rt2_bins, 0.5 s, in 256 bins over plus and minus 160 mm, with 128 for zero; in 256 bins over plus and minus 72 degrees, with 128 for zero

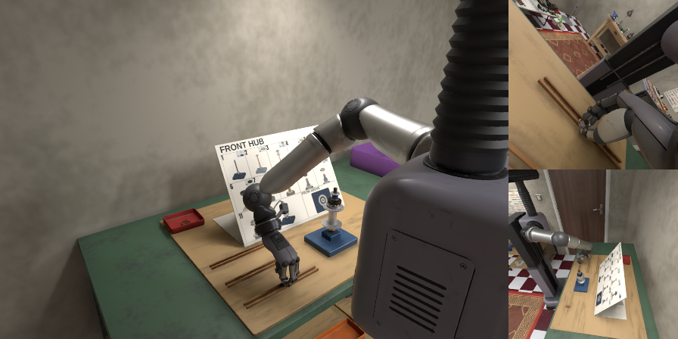R 372 -135 30, 0 0 -100, -99 16 0, 9, tips 12 27 105, 20 49 106, 5 49 105, -8 34 54. Base. Camera -14 341 549, 67 -65 -37, -70 -72 -1

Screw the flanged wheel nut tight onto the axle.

0 128 125 147 128 128 128 255 128 127 128 128 128 128 128 128 128 128 128 127 128 128 128
